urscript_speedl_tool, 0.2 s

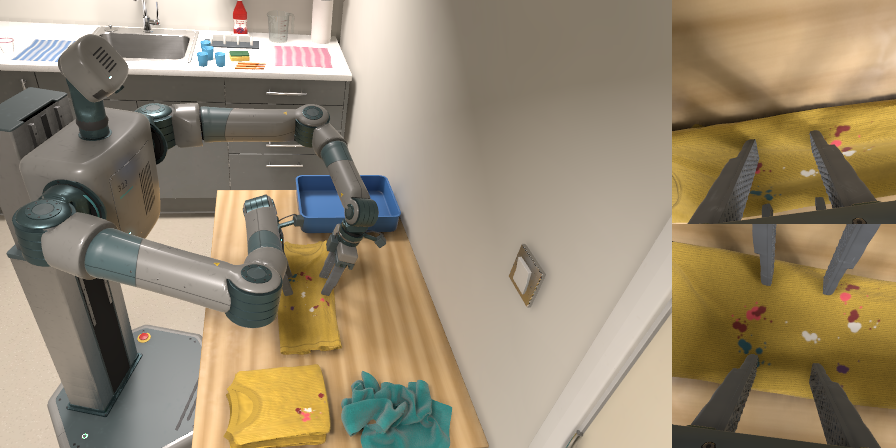R -54 981 1001, 29 96 2, 10 -1 -99, 58. L 52 981 1011, -29 96 -3, 10 0 -99, 58. Base. Camera 1798, 5 61 79, 100 -8 0

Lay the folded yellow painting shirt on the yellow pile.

speedl(in_tool([-0.014, -0.002, 0.045, 0.00, 0.00, 0.00]), a=5) # right
rq_move(139) # right
speedl(in_tool([0.014, -0.002, 0.046, 0.00, 0.00, 0.00]), a=5) # left
rq_move(139) # left
set_base([0.000, 0.000, 0.00])
